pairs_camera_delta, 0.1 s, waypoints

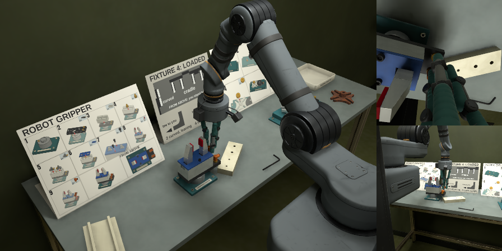R 80 73 1223, 0 80 59, -17 -59 79, 17. Base. Camera 884, -1 -80 -59

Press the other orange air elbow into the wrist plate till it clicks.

position x=+0 y=+0 z=+1 rotation rx=+0.1 ry=+0.1 rz=+0.2 grip=-8 | base forward=-1 left=+0 turn_left=+0.0
